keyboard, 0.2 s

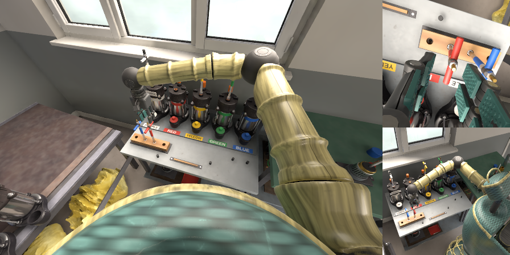R -239 539 520, 1 100 -1, -95 1 30, 40. Base. Camera 821, 0 77 64, 100 0 0

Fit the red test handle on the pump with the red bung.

> a1 f15 q1
